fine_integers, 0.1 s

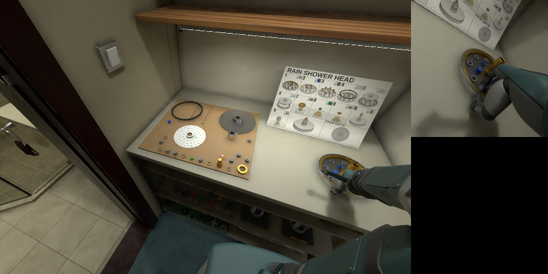R 417 -216 7, 3 4 -100, 79 -61 0, 1, tips 18 34 106, 19 58 109, 6 43 68. Base. Camera 19 193 581, 68 17 -72, 24 -97 0
41701,-21558,749,-27986,-13848,-699,148,1782,3413,10623,1879,5774,10865,634,4347,6780,0,0,0

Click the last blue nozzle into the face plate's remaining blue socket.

40963,-22602,742,-27822,-14529,61,0,1882,4868,9864,2166,4183,9810,634,4347,6480,2,0,2
